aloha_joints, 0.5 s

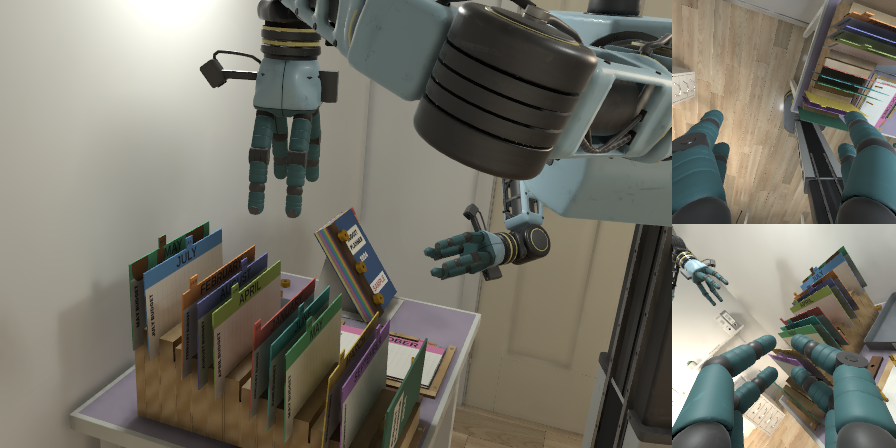R joints 1 74 -96 114 55 72 95, 212 -176 237, 77 64 5, 51 -56 -65, 13, tips 18 -15 131, 19 14 131, -19 15 131, -19 -14 131. L joints 98 58 -80 115 -79 104 -31, 415 217 461, 0 0 -100, 0 -100 0, 112, tips 19 66 131, 19 -66 131, -19 -66 131, -19 66 131. Torso joints 869. Base. Camera 301 895 663, 8 -94 -33, -99 -11 6
[1.714, 1.014, -1.396, 2.005, -1.374, 1.807, -0.550, 1.00, 0.019, 0.066, 0.131, 0.019, -0.066, 0.131, -0.019, -0.066, 0.131, -0.019, 0.066, 0.131, 0.021, 1.290, -1.682, 1.992, 0.955, 1.259, 1.664, 0.12, 0.018, -0.015, 0.131, 0.019, 0.014, 0.131, -0.019, 0.015, 0.131, -0.019, -0.014, 0.131, 0.869, 0.000, 0.000, 0.000]

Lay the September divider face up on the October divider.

[1.714, 1.014, -1.396, 2.006, -1.373, 1.807, -0.550, 1.00, 0.019, 0.066, 0.131, 0.019, -0.066, 0.131, -0.019, -0.066, 0.131, -0.019, 0.066, 0.131, 0.175, 1.341, -1.619, 2.021, 0.753, 0.956, 1.623, 0.12, 0.018, -0.015, 0.131, 0.019, 0.014, 0.131, -0.019, 0.014, 0.131, -0.019, -0.014, 0.131, 0.869, 0.000, 0.000, 0.000]
